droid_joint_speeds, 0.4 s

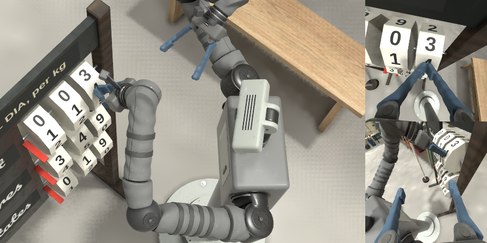R joints 109 59 -17 127 -102 126 8, 263 -206 1428, 60 60 -53, 66 -75 -10, 124. L joints 112 5 -57 87 -139 118 3, 502 -130 1377, 50 -43 -75, -65 -76 0, 0. Camera 416 667 3048, -9 -38 -92, -100 3 8

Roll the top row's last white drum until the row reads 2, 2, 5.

[-0.01, 0.00, 0.00, 0.00, 0.00, 0.00, 0.00, 0.00, 0.00, 0.00, 0.00, 0.00, 0.00, 0.00, 0.00, 1.00]
